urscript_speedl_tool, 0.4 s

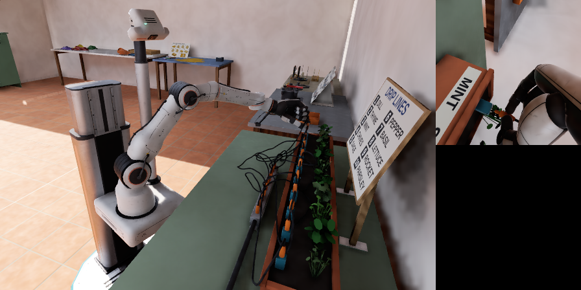R 469 448 1202, 73 34 -60, 63 1 78, 0, tips 26 53 155, 26 78 157, 9 64 89, -14 61 80, -31 60 72. Base. Camera 1420, 1 43 90, 100 -3 0

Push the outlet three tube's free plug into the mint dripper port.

speedl(in_tool([0.004, 0.000, 0.001, 0.00, -0.01, -0.01]), a=5)
rq_move(255)
set_thumb([0.002, 0.003, -0.002])
set_index([0.000, 0.000, 0.000])
set_middle([0.000, 0.000, 0.000])
set_ring([0.000, 0.000, 0.000])
set_little([0.000, 0.000, 0.000])
set_base([0.000, 0.000, 0.000])
